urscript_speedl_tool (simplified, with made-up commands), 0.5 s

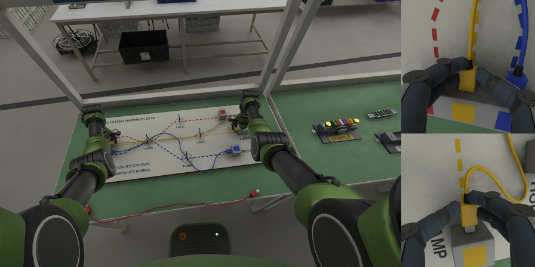R 207 841 569, -18 97 19, -13 -21 97, 11, tips 0 -16 143, 12 9 146, -12 16 146. L -491 843 475, -4 98 20, 9 20 -98, 11, tips 0 16 144, 12 -9 147, -12 -15 147. Base. Camera 901, 0 84 54, 100 0 0

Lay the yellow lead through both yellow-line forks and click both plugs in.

right: speedl(in_tool([0.006, -0.002, 0.004, 0.00, 0.00, 0.00]), a=5)
right: rq_move(255)
right: set_thumb([0.000, 0.000, 0.000])
right: set_index([0.000, 0.000, 0.000])
right: set_middle([0.000, 0.000, 0.000])
left: speedl(in_tool([0.000, 0.000, 0.000, 0.00, 0.00, 0.00]), a=5)
left: rq_move(255)
left: set_thumb([0.000, 0.000, 0.000])
left: set_index([0.000, 0.000, 0.000])
left: set_middle([0.000, 0.000, 0.000])
set_base([0.000, 0.000, 0.000])
